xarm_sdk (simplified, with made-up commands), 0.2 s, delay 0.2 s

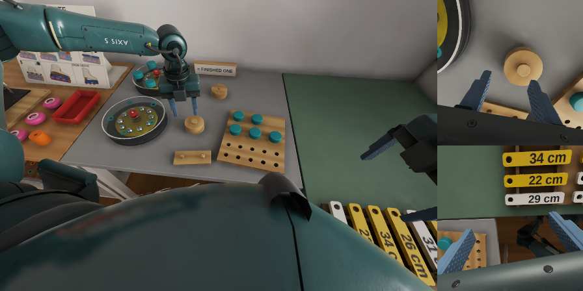R 303 -238 184, 0 1 -100, -93 -36 -1, 106. L 457 249 87, -1 1 -100, 40 -92 -1, 54. Base. Head 17 54. Camera 99 22 465, 56 17 -81, 30 -95 0
right.set_servo_cartesian([303.4, -238.4, 183.7, -179.6, 0.5, -68.8])
right.set_gripper_position(823)
left.set_servo_cartesian([457.5, 249.1, 86.8, -179.6, 0.2, 23.7])
left.set_gripper_position(414)
base.move(0.0, 0.0, 0.0)
head.move(17.3, 54.4)

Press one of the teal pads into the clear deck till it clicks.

right.set_servo_cartesian([303.4, -238.5, 183.6, -179.6, 0.6, -68.8])
left.set_servo_cartesian([472.5, 149.0, 86.2, -180.0, 0.3, 26.0])
base.move(0.1, 0.0, 0.0)
head.move(17.2, 54.4)
